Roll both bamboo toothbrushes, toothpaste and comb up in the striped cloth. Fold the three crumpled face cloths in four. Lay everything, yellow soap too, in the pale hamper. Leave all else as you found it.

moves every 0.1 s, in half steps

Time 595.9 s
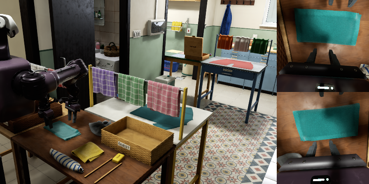C520 R388697631491599491426500567042e415590575 L357697610507599509574500433041e301605650

R484522500 L521522500e516506496
R480524498e484530507 L519526499e514512496
R479522500e486534504 L521522500e515512495
R482522499e484530504 L521520500e516510496
R489512498 L512512500
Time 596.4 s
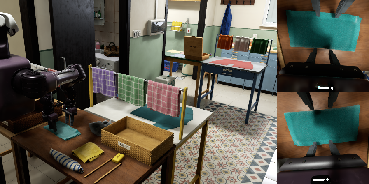C520 R383703631491599491426500567042e411597576 L363703610507599509574501433041e306608649

L504502498
hold
hold
R501504498 L503504499
R501508498 L507510504501500498500
R499510497 L506512506
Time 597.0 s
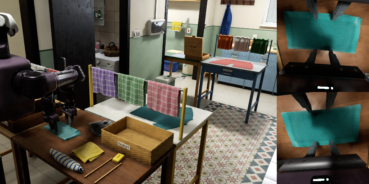C520 R382705631491599491426500567042e410598577 L364705611508599509574500433041e307609649

R501510498501502498500 L504512505
R502508497e497520498 L503510502
R500508496e498522496 L503508499
R501508494 L501508498
R499506495 L501508498
